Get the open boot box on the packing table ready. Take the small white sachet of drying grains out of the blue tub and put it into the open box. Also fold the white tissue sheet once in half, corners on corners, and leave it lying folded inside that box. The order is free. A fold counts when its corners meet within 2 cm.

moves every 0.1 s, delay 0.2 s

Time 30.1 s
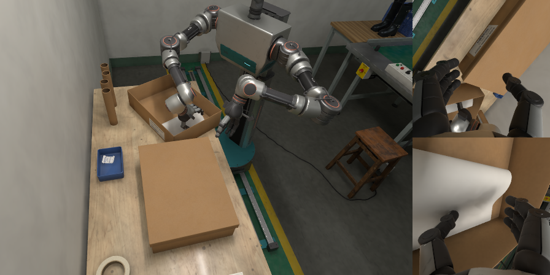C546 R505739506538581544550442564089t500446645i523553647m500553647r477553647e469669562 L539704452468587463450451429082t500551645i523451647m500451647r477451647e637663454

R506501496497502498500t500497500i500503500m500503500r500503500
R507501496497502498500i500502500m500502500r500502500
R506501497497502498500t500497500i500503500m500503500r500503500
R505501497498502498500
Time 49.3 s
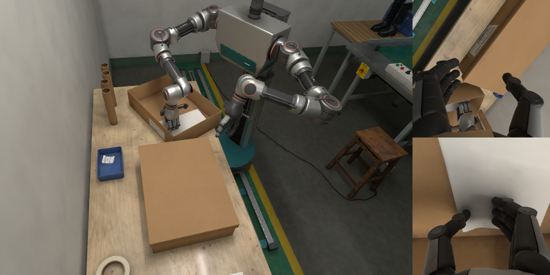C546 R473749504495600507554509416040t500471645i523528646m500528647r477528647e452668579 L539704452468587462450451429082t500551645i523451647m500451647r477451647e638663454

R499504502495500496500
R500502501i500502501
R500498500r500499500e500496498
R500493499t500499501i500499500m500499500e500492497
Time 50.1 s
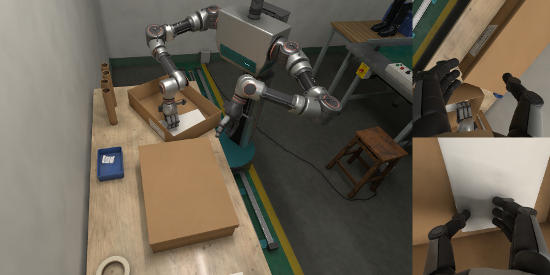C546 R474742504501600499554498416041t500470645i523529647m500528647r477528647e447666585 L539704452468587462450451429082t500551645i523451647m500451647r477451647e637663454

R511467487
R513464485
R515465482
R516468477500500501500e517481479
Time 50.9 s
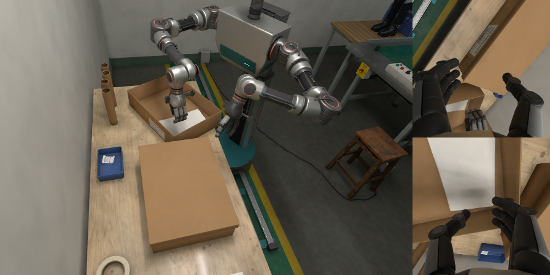C546 R485717487498600498554499416040t500470645i523528647m500528647r477528647e460652569 L539704452468587462450451429082t500551645i523451647m500451647r477451647e637663454

R519488466498500504500
R517489471498500503500
R510494483
hold
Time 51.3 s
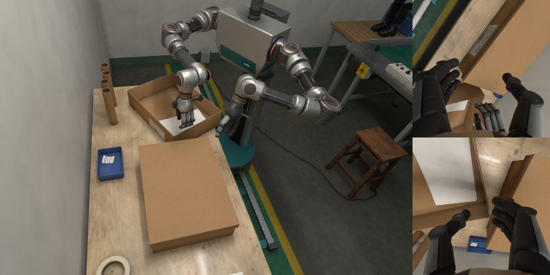C546 R494711471493600496554500416040t500470645i523528647m500528647r477528647e475650557 L539704452468587462450451429082t500551645i523451647m500451647r477451647e637663454

R499500500
hold
hold
hold
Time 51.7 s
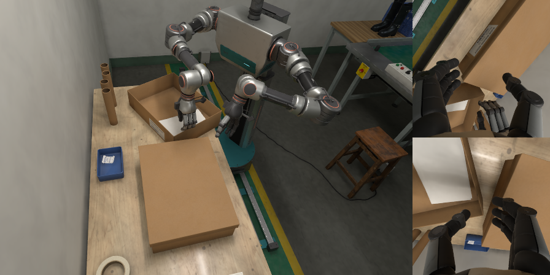C546 R494711470493600496554500416040t500470645i523528647m500528647r477528647e477650556 L538704452468587462450451429082t500551645i523451647m500451647r477451647e637663454

B501502500
B504507499
B508514498
R501501498 B512521498
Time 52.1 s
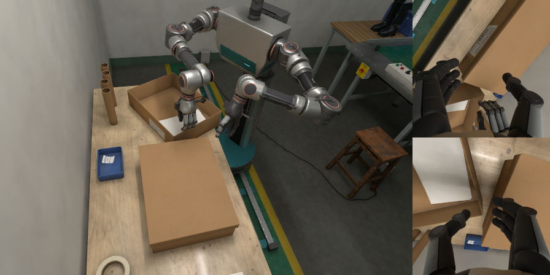C546 R494711469493600495554500416040t500470645i523528647m500528647r477528647e477650555 L539703451468587462450451429082t500551645i523451647m500451647r477451647e638663452

B516528497
L501502498 B520535496
B523541495
B526546495
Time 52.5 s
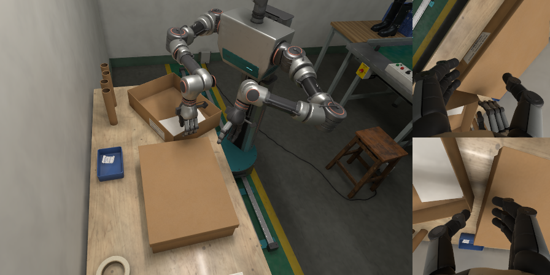C546 R497711457493600495553500415040t500470645i523528647m500528647r477528647e480650543 L541704438468587463449451429082t500551645i523451647m500451647r477451647e640663438

B529550495
B530553494
B531556493
B532559493
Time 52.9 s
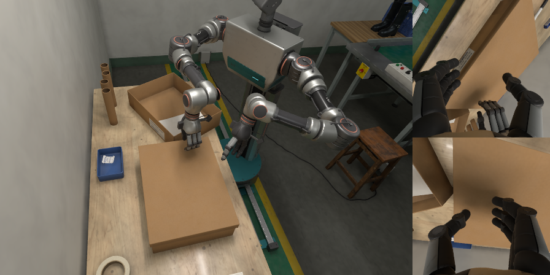C546 R502711431493600496551500414040t500470645i523528647m500528647r477528647e486650520 L546704411467587463448451430082t500551645i523451647m500451647r477451647e644663413

B533561494
B533561494
R500501499 B531560493
B530558493
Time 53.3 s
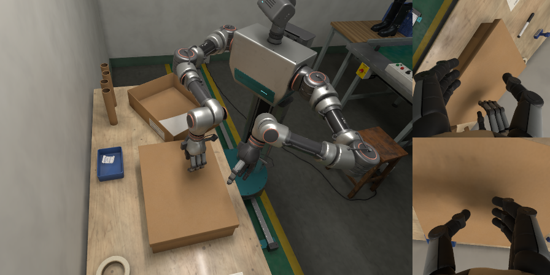C546 R507711406493600496550500413040t500470645i523528647m500528647r477528647e493650493 L550704386466587464447451431082t500551645i523451647m500451647r477451647e649663383

B529555494
B527552495
B524549495
B522544495
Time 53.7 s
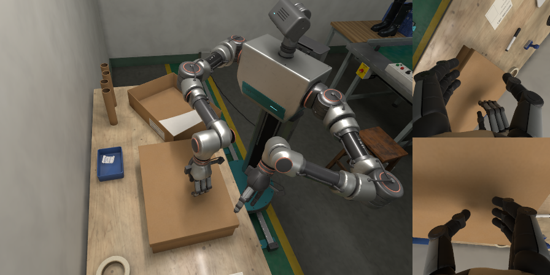C546 R512711378493600496548500412040t500470645i523528647m500528647r477528647e500650468 L555704357465587465445451432082t500551645i523451647m500451647r477451647e653663355

B519538496
B515532497
B512525497
B509518498
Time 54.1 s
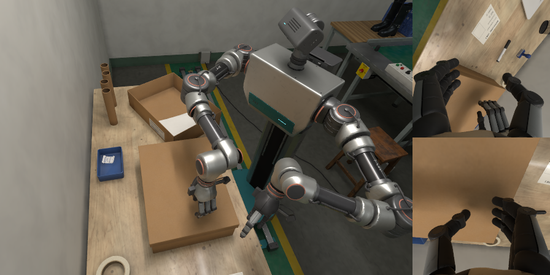C546 R515711363492600496547500412040t500470645i523528647m500528647r477528647e505650450 L558704341465587465444451433082t500551645i523451647m500451647r477451647e657663336

B505510499
hold
hold
hold
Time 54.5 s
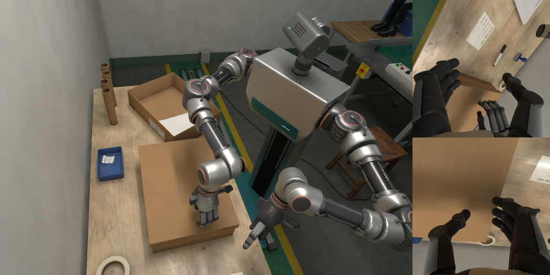C546 R516711358492600496547500412040t500470645i523528647m500528647r477528647e506650445 L559704336465587466444451433082t500551645i523451647m500451647r477451647e658663330

hold
hold
hold
hold
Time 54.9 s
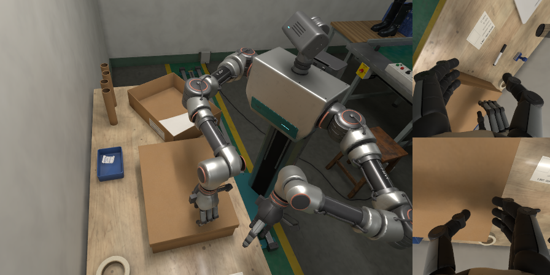C546 R516711358493600496547500412040t500470645i523528647m500528647r477528647e506650446 L559704336465587465444451433082t500551645i523451647m500451647r477451647e658663330

hold
R485498511498504504500
R469496522497509509500m500501500r500501500
R460495528496511511500
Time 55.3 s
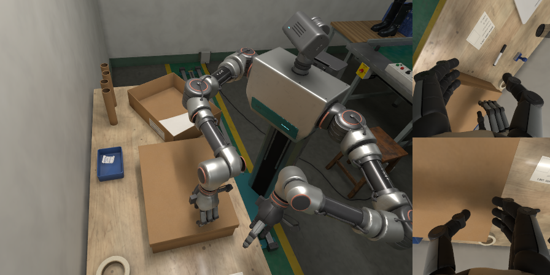C546 R514711360490599495545500410040t500470645i523528647m500528647r477528647e503650448 L559704336465587465444451433082t500551645i523451647m500451647r477451647e658663330

R458494531496511512500t500499500i500501500e470486529
R457494532496512513500
R456494532496512513500m500501500r500501500
R455496531497511512500
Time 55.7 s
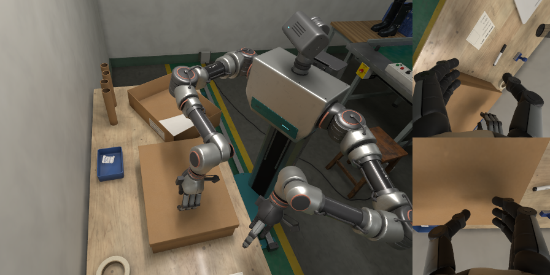C546 R495708374470595493528501404042t500470645i523529647m500529647r477529647e490645461 L559704337465587465444451433082t500551645i523451647m500451647r477451647e658663330

R453497532497510509500t500499500i500501500m500501500r500501500
R453498532498507505500e479495532
R453499532500504502500m500501500r500501500
R454501533501502499500
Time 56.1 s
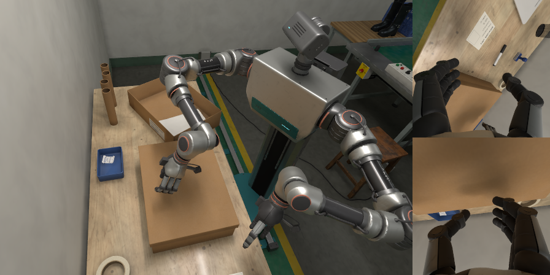C546 R472706391456590494513500401043t500469645i523530647m500530647r477530647e480643475 L559704336465587465444451433082t500551645i523451647m500451647r477451647e658663330

R453502533501500497500t500498500i500501500m500501500r500501500
R452503532501500496500e485501536
R453503532500500496500i500502500m500501500r500501500e488499533
R454502532500500496500
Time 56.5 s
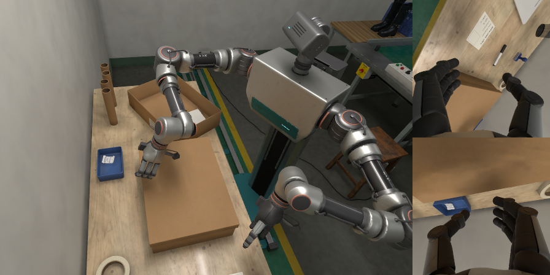C546 R452708406461592495512500401045t500468645i523530647m500530647r477531647e473643492 L559704336465587465444451433082t500551645i523451647m500451647r477451647e658663330

R454502531501500496500
R456505530501500496500
R458508528501500495500
R461511526501500493500
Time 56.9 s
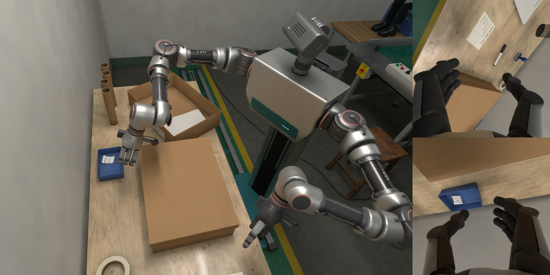C546 R432709420467594496513500401046t500467645i523532647m500531647r477531647e469645505 L559704336465587465444451433082t500551645i523451647m500451647r477451647e658663330

R465512524501500493500e498504508
R468514522501500493500
R470513520501500493500
R472513519502500493500
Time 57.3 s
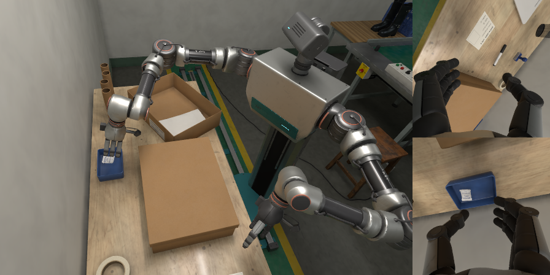C546 R419714430477597497513499401046t500467645i523532647m500531647r477531647e468648510 L559704336465587465444451433082t500551645i523451647m500451647r477451647e658664330

R475512516502500494500
R486507509501501496500
R496501503500501499500
hold
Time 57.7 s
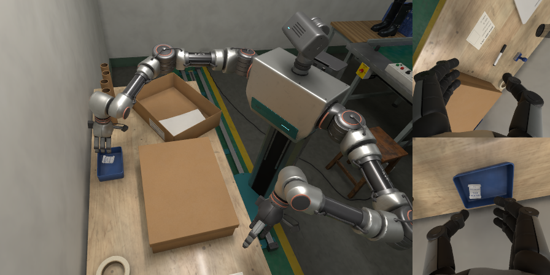C546 R409719437487599498512500401046t500467645i523532647m500531647r477531647e468652507 L559704336465587465444451433082t500551645i523451647m500451647r477451647e658664330

R500500500
hold
R500502499
R499510498500498498500
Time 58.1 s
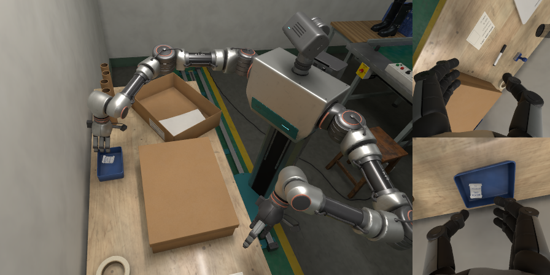C546 R409719437486599498512500401046t500467645i523532647m500531647r477531647e468652507 L559704336465587465444451433082t500551645i523451647m500451647r477451647e658664330

R498520497501497497500
R497527496501496496500
R497531496501496495500
R497531496501497495500
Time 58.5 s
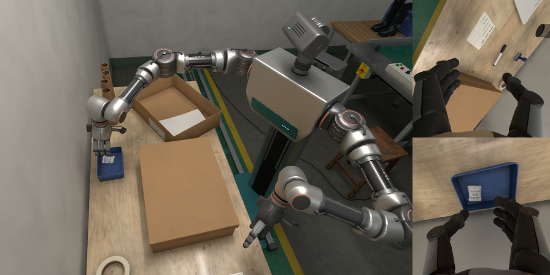C546 R408729436492600499517500401046t500467645i523532647m500531647r477531647e469657502 L559704336465587465444451433082t500551645i523451647m500451647r477451647e658664330

R498529497501497497500
R499525498500498499500e505512483
R500521499
R500517500
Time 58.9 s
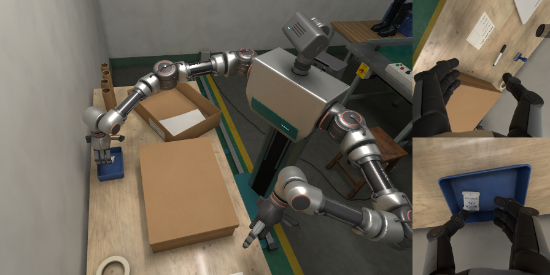C546 R408740435497600499520500402046t500467645i523532647m500531647r477531647e472665492 L559704336465587465444451433082t500551645i523451647m500451647r477451647e658663330

R500516500
R499513500
R500510500
R502506497
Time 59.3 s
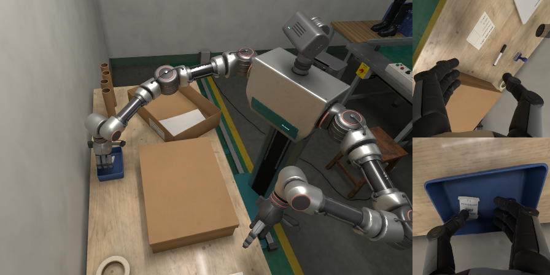C546 R408747435496600499520500402046t500467645i523532647m500531647r477531647e473669490 L559704336465587465444451433082t500551645i523451647m500451647r477451647e658663330

R504503494
R504501493
R504501492t500500499
R505501492
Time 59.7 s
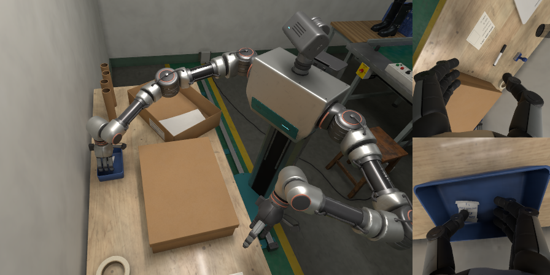C546 R409748432496600499520500402047t500466645i523532647m500531647r477531647e474670488 L559704336465587465444451433082t500551645i523451647m500451647r477451647e658663330

R505501492
R503497494
R502493497t500501500
R500490501500501499500
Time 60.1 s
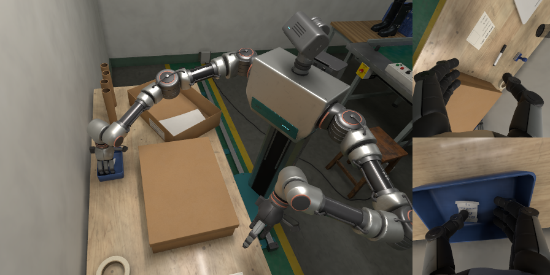C546 R411748429496600499520500402047t500466645i523532647m500531647r477531647e475670486 L559704336465587465444451433082t500551645i523451647m500451647r477451647e658663330

R499489504
R498491509500502500500
R497494513500503500500
R497496514500503500500
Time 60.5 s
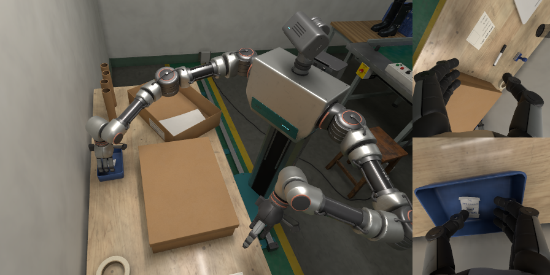C546 R411744431496600500518500402046t500467645i523532647m500531647r477531647e473667490 L559704336465587465444451433082t500551645i523451647m500451647r477451647e658663330

R497497512500503500500
hold
R500499501
hold
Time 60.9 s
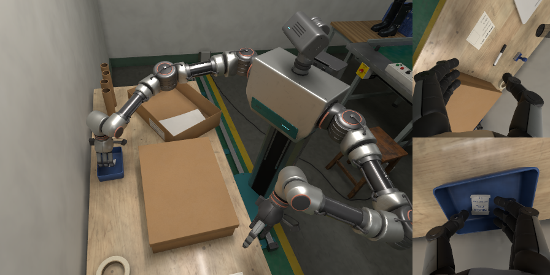C546 R410742436496600499515500401046t500467645i523532647m500531647r477531647e471666495 L559704337465587465444451433082t500551645i523451647m500451647r477451647e658663330

hold
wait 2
R499500501
hold
hold
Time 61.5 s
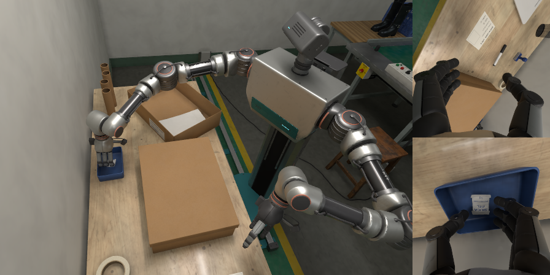C546 R410742436496600500515500401046t500467645i523532647m500531647r477531647e471666496 L559704336465587465444451433082t500551645i523451647m500451647r477451647e658663330

hold
R499507500500503500500t500498501i500501500m500502500r500502500
R499513501500505500500
R499514501t500498500e502505494
R500511500500501500500
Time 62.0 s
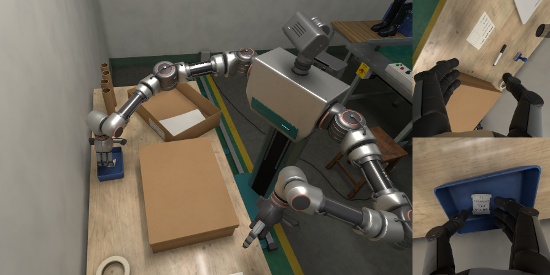C546 R409745436497600500511500401048t500466645i523532647m500532647r477532647e472668495 L559704336465587465444451433082t500551645i523451647m500451647r477451647e658663330

R500509500
R500507500
hold
R500502500i500501500
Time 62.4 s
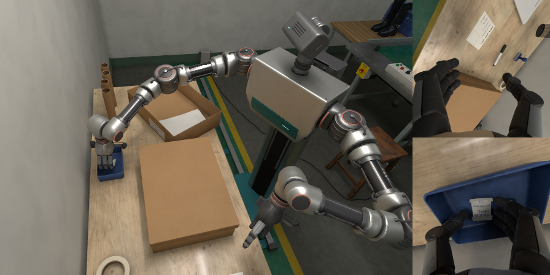C546 R409749436497600500510500400050t500465645i523532647m500533647r477533647e472669493 L559704336465587465444451433082t500551645i523451647m500451647r477451647e658663330

Rt500503500i500499500m500498500r500498500
Ri500498500r500499500
Rt500506499i500497499m500497499r500497499
Ri500496499m500497499r500497499
Ri500496500r500497500
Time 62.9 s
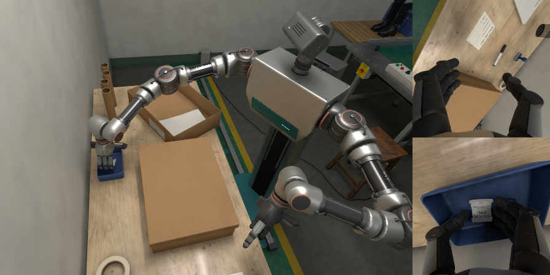C546 R409749436497600499510500400046t500467645i523531646m500531647r477531646e472669493 L559704336465587465444451433082t500551645i523451647m500451647r477451647e658663330

Rt500503500i500496500m500497500r500497500
Rt500503500
Rt500503500i500497500m500497500r500498500
Ri500497500r500498500
Rt500503500i500497500m500498500r500498500
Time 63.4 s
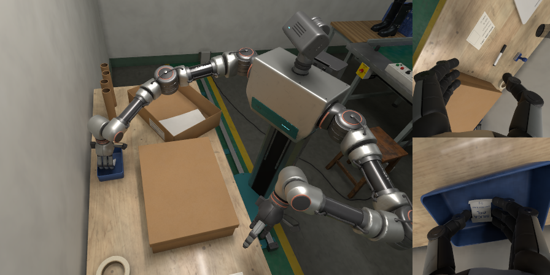C546 R409749436497600500510500400035t500473644i523527646m500526646r477527646e472669493 L559704336465587465444451433082t500551645i523451647m500451647r477451647e658663330

Ri500496500m500498500r500498500
Rt500503500m500497500r500498500
Ri500497500r500497500
Rt500502500i500497500m500497500
Rt500502500i500497500r500497500
Rt500503500i500497500m500498500
Ri500497500m500498500r500498500
Ri500497500m500498500r500498500
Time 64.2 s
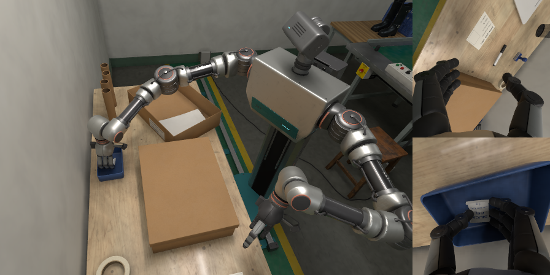C546 R409749436497600500510500400026t500478644i523522646m500522646r477522646e472669493 L559704336465587465444451433082t500551645i523451647m500451647r477451647e658663330

Rt500502499i500497500m500498500r500498500
Rt500503499m500498500r500498500
Rm500498500r500498500
Ri500498500m500498500
hold
R500497500i500498500m500498500
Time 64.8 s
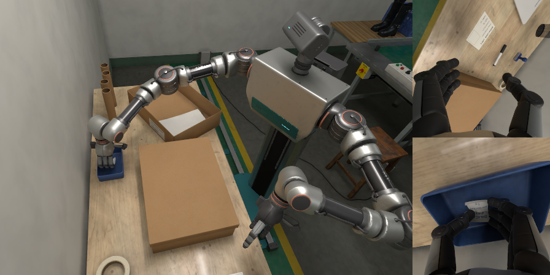C546 R409749436497600500510500400024t500479644i523520646m500521646r477520646e472669493 L559704336465587465444451433082t500551645i523451647m500451647r477451647e658663330

R500493500r500499500
R500489500t500503500i500498500
R501487501500500501500m500498499r500498500
R502484501i500498500
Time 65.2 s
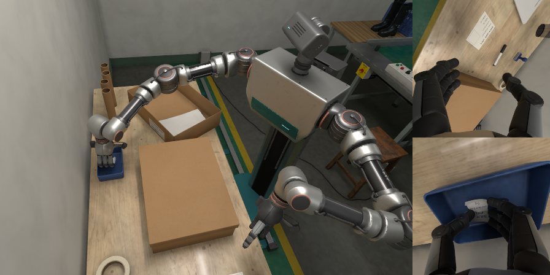C546 R409746436496600500510500400023t500479644i523519646m500520647r477520646e472668494 L559704336465587465444451433082t500551645i523451647m500451647r477451647e658663330

R502480500499500502500i500498500m500497500
R503477501499500503500t500503500i500498500m500497500r500498500
R504476502500500503500t500503499e495481516
R504476501500500502500t500504499i500498500m500496499
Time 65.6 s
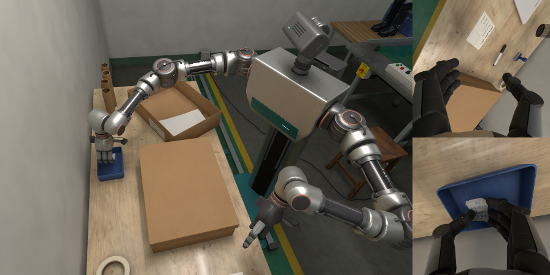C546 R410737437492600499510500400022t500480644i523518646m500520647r477518646e469663501 L559704336465587465444451433082t500551645i523451647m500451647r477451647e658663330

R504479501500500502500r500498500
R502488500i500498500
Rt500504499m500496499
hold
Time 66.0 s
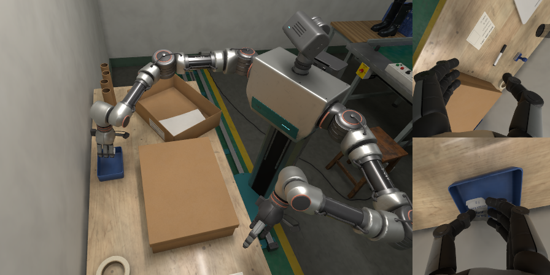C546 R411729437490599499510500400021t500481644i523516646m500519647r477517646e468657505 L559704336465587465444451433082t500551645i523451647m500451647r477451647e658663330

Ri500499500m500495499
Rt500504499r500499500
Rr500498499
hold
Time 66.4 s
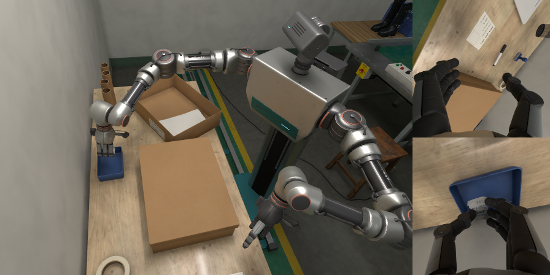C546 R411730437490599499510500400018t500482644i523515646m500518647r477516646e468657505 L559704336465587465444451433082t500551645i523451647m500451647r477451647e658663330

Rt500502500i500499500r500499500
Rt500501500
Rt500500501
Rm500498500
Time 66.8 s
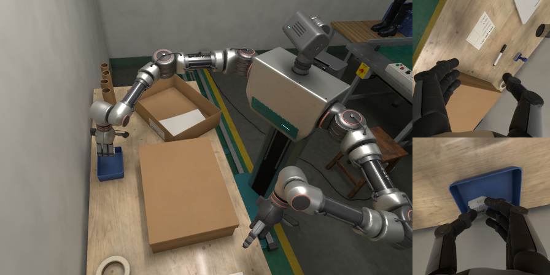C546 R411730437490599499510500400016t500483644i523515646m500517647r477515646e468657505 L559704336465587465444451433082t500551645i523451647m500451647r477451647e658663330

hold
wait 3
R505491513499500504500
R510481526499500508500
R514476533498500510500
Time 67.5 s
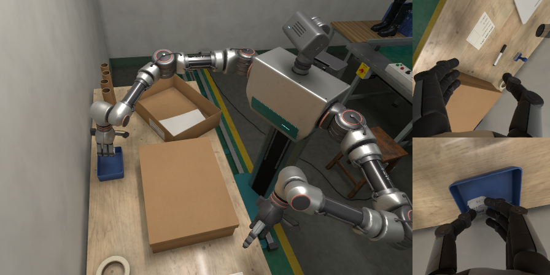C546 R412729437489599499510500401017t500482645i523514646m500517647r477515646e468656510 L559704336465587465444451433082t500551645i523451647m500451647r477451647e658663330

R515476535498500510500
R515478537499500510500
R515481540499500509500e507492553
R516486544499500507500
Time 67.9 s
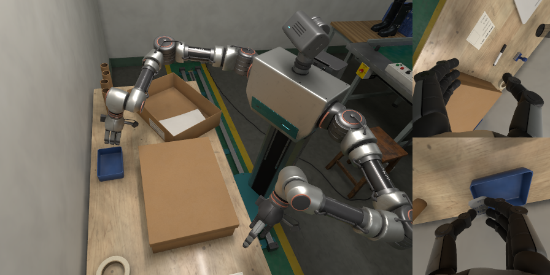C546 R419718454471596497510500400017t500482645i523514646m500517647r477515646e468650534 L559704337465587465444451433082t500551645i523451647m500451647r477451647e658663330

R517492547500500505500
R516497550500500503500
R516500551500501503500
R516501550500500503500
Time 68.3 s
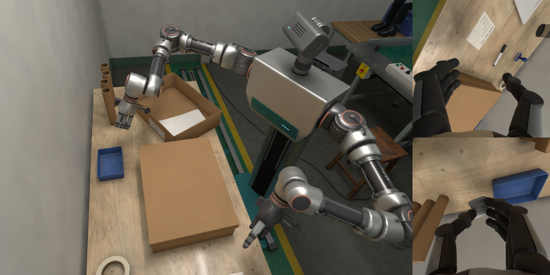C546 R426713475463593496510500401017t500482645i523514646m500517647r477515646e475651558 L559704336465587465444451433082t500551645i523451647m500451647r477451647e658663330

R516501550500500502500
R516500551500500502500
R517500552500500503500
R517501551
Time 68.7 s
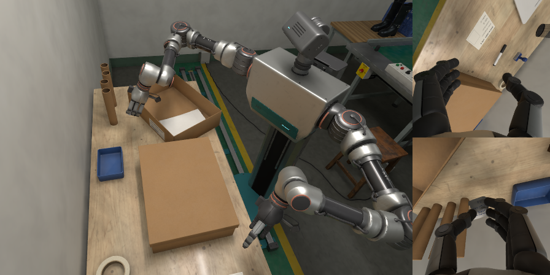C546 R434713497458591495510499401017t500482645i523514646m500516647r477515646e488656580 L559704336465587465444451433082t500551645i523451647m500451647r477451647e658663330

R516503549500500502500
R515507545e542511534
R514511542501500499500e539513528
R512518536501501496500
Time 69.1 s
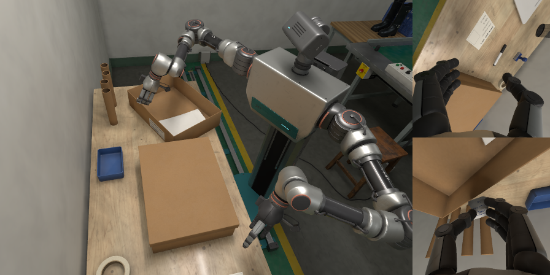C546 R441714516455589495510499401017t500482645i523514646m500516647r477515646e507660598 L559704336465587465444451433082t500551645i523451647m500451647r477451647e658663330

R511525531501501494500
R510530527501500492500
R509532524501500491500
R508532521502500492500
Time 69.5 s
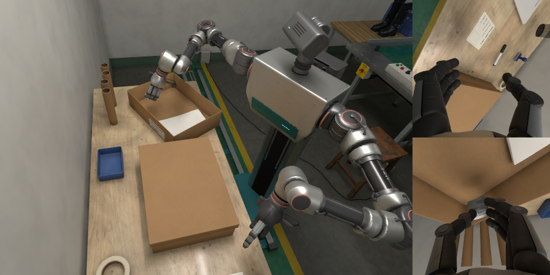C546 R447723532461592496510499400017t500482645i523514646m500516647r477515646e519662605 L559704336465587465444451433082t500551645i523451647m500451647r477451647e658663330

R507530518502500493500e504501502
R506527514501500494500e502502501
R503523508500500495500e498501499
R501519504500500496500
